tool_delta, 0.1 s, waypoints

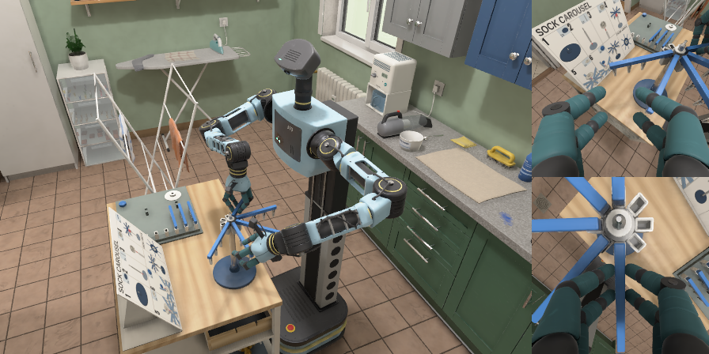R -107 882 1078, -4 99 -11, -95 0 33, 9, tips 19 -13 130, 19 12 131, -19 13 130, -19 -13 131. L -69 826 799, -64 64 41, 54 0 84, 34, tips 18 25 131, 19 -25 131, -19 -25 131, -19 25 131. Base. Camera 1155, 0 57 82, 100 1 0

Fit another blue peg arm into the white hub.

R502502479500500500503t500498500i500502500m500502500r500498500 L500500500500499501501i500500500m500500500r500500500 B500500500
